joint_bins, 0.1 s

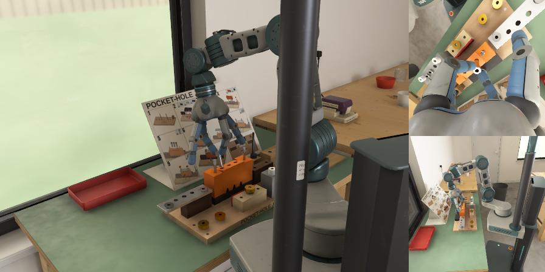R joints 15 -47 4 110 -13 80 21, 429 116 149, -24 -10 -97, 89 38 -26, 14, tips 0 -16 157, 98 0 156, 0 17 157, -98 0 156. Torso joints 583. Base. Camera -545 454 609, 89 -27 -37, -31 -95 -4

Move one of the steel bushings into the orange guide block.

128 127 128 129 129 127 127 0 128 128 128 128 128 128 128 128 128 128 128 128 128 128 128 128
